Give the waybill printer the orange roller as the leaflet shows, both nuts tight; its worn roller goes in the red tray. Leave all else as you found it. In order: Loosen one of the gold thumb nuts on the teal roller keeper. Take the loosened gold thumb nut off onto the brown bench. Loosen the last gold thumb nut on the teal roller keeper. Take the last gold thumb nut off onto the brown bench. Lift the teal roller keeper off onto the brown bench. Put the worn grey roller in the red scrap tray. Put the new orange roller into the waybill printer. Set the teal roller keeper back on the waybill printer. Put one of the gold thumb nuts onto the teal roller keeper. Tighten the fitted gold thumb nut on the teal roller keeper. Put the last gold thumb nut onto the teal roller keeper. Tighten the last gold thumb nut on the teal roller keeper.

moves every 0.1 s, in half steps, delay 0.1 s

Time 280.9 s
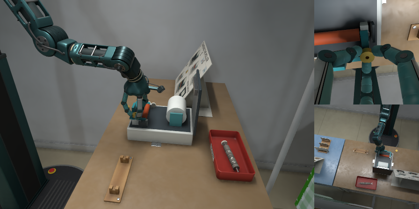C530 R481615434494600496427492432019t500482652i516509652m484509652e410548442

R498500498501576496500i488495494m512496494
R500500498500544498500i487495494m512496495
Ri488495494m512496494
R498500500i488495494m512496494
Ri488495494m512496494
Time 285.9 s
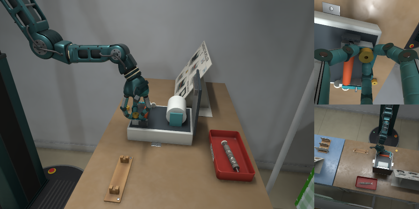C530 R481615434495600502409495540027t500478652i518511652m481511652e403552449

Ri497498500
Rt500499500i499500500m501499500
Rt500502499i496498498m504498498
Rt500506497i491495495m508495496
Rt500510496i488493494m511494494
Ri489494494
R500500500500514500500
R500500500500538500500
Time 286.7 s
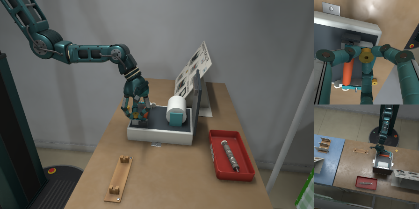C530 R481615434495600502409495540020t500480652i515509652m484509651e403552449

R500500502502570502500
R498500500502598502500
R498500500502614502500
R498500500502620502500
R498500500502622502500
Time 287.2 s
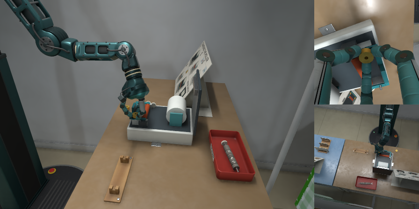C530 R481615434497600507452493587020t500480652i515509651m484509651e409549451

R498500500504622501500
R498500500504620501500
R498500502504620501500
R498498502504620499500
R498498502504620499500
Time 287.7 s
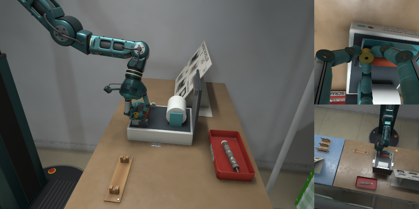C530 R481615434506599508553490584020t500481651i515509651m484509651e423539449

R498500504502620498500
R498500504502620500500
R499498504502620500500
R500498502502622500500t500507497i492495496m511493495
R500498500500620500500
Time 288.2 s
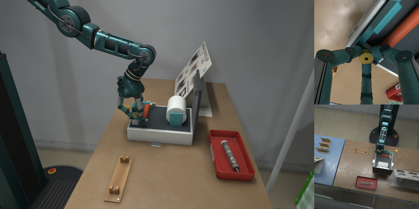C530 R481615435512599499599488494020t500481651i514508651m483510652e431531444

R500498500502620500500i492495496m512492494
R500498500502620500500
R498498500504622501500
R498498500504622501500
R498500500504622499500
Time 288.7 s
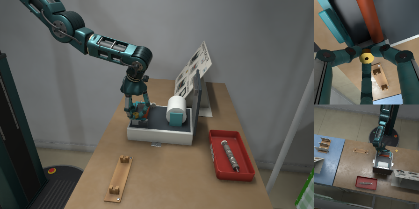C530 R481615434504599490544489411020t500482651i515509652m483510652e425536440

R498500500502622498500
R498498500502622496500
R498498500502622496500i490494494m510493494
R498500500502620496500
R498498502501610496500
